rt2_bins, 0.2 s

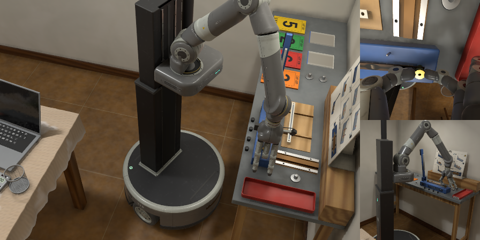R 529 -62 71, 0 -1 -100, 42 -91 0, 15, tips 0 -21 157, 30 112 167, 0 18 159, -30 107 171. Base. Camera 921 -1196 1495, -40 54 -74, 79 61 2

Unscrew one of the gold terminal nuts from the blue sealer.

0 128 128 128 128 128 218 254 128 129 127 128 128 128 128 128 128 128 128 128 128 128 128
